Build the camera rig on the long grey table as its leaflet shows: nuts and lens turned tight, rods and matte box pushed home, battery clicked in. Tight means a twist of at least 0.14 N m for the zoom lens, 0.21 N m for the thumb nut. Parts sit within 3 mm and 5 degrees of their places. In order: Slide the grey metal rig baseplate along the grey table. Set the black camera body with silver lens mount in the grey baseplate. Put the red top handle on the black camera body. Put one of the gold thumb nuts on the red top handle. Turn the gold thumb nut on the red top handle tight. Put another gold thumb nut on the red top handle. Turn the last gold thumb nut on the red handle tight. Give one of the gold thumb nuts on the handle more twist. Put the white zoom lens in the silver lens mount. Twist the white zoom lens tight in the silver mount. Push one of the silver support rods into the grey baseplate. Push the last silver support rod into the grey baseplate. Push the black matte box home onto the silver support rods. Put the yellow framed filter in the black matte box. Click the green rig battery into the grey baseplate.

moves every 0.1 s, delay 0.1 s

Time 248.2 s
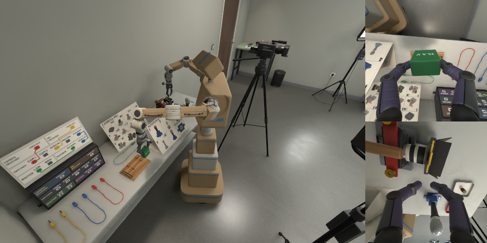C538 R470745672500600500550500587017t500483646i500516646e519655685 L440727453500600501457501410051t500533645i500465646e494647456

L502498500
hold
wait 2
R501499500 L503499501
R501499501 L504499502
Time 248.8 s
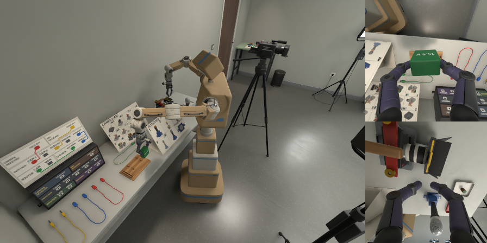C538 R470745672500600500550500587017t500483646i500516646e519655685 L439727453500600500457500410051t500533645i500465646e494647456

hold
hold
L503498500500499500500
hold
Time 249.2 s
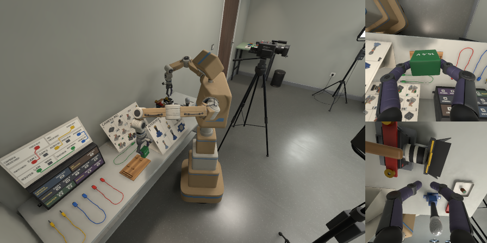C538 R470745672500600500550500587017t500483646i500516646e519655685 L440727453500600500457500410051t500533645i500465646e494647455

B500500499
B500499494
B500499486
B500499478
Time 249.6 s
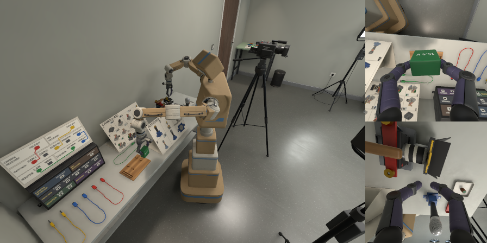C538 R471745673500600500551500586017t500483646i500516646e521655686 L439727455500600500457500410051t500533645i500465646e492647457

B499499470
B499498461
B500498454
B500498447
